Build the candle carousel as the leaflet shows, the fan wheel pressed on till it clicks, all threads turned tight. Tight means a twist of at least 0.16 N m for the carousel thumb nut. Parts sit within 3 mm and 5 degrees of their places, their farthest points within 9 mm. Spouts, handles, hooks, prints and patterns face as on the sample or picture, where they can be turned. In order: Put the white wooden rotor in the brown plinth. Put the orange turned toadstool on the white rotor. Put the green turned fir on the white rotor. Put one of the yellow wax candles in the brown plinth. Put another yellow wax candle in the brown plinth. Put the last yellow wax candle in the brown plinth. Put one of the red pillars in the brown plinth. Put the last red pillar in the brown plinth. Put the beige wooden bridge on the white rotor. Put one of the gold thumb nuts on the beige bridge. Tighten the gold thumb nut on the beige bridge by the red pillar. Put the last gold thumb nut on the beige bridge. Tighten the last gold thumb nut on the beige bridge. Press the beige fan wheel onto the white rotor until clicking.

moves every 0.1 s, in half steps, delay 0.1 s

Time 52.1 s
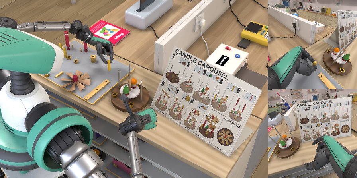C543 R504788524473574562591499542051t515501624i515592626m506544574r490540566l479539560e498761398 L473793617524577441408499460003t515468624i516445626m507455563r490458556l478458551e371734597

L601492439498532501500e607522494
L599496440498530501500e614520485
L601496439500526500500e614520475
L589502446502522499500e603524468
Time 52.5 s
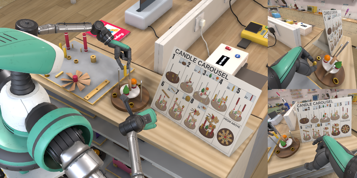C543 R504788524473574562591499542051t515501624i515592626m506544574r490540566l479539560e498761398 L493792604510576436402498482003t515468624i516445626m507455563r490458556l478458551e394738594

L568514457500516500500
L542522473500510500500
L520520487
L503514498
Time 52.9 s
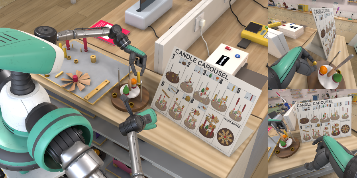C543 R505789524473574562591499542051t515501624i515592626m506544574r490540566l479539560e498761398 L506794597503576436400498492003t515468624i516445626m507455563r490458556l478458551e408743589

L498508501
hold
hold
hold
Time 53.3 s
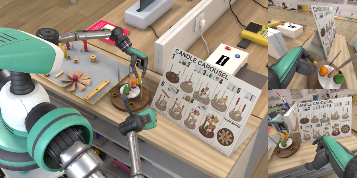C543 R504788524473574562591499542051t515501624i515592626m506544574r490540566l479539560e498761398 L506796597504577436400498492003t515468624i516445626m507455563r490458556l478458551e408743589

L499502503
L499506503
L498510501499502498500
L500512500
L500516500
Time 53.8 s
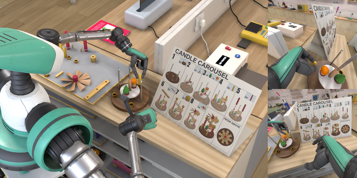C543 R504788524473574562591499542051t515501624i515592626m506544574r490540566l479539560e498761398 L506797597504576436400498492003t515468624i516445626m507455563r490458556l478458551e408744588

L500516500
L500512500
hold
hold
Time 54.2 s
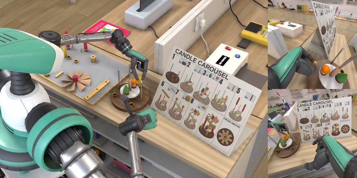C543 R504788524473574562591499542051t515501624i515592626m506544574r490540566l479539560e498761398 L506800597504576435400499493003t516468624i516445626m507455563r490458556l478458551e410746587

hold
L497512499t502477492i504523490
L497522499500500500500t502474490i505525488
L497528499i505526488r500499500
L499526498
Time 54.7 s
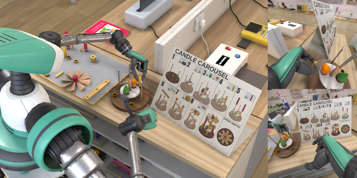C543 R504788524473574562591499542051t515501624i515592626m506544574r490540566l479539560e498761398 L506802597504576435400499493002t516467624i517445626m507455563r490458556l478458551e410747586

L499522498
L497520499
L497510499
L497502499
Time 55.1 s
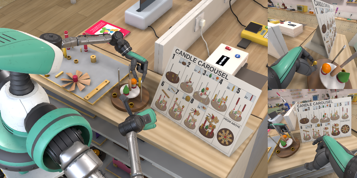C543 R504788523473574562591498542051t515501624i515592626m506544574r490540566l479539560e498761398 L506802597505576435400500493002t517467624i517445626m507455562r490457556l478458551e411747586

L499502498
hold
hold
hold
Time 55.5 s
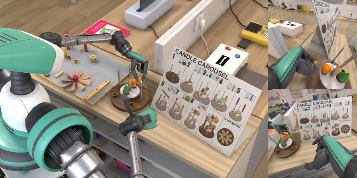C543 R504788524473574562591499542051t515501624i515592626m506544574r490540566l479539560e498761398 L506802597504576435400499493002t516467624i516445626m507455562r490457556l478458551e410747587

hold
Lt501487496i502514495
Lt500499500i500500501
Lt500501500i500499500
Lt500502500i500499499
Lt500502500i500499499
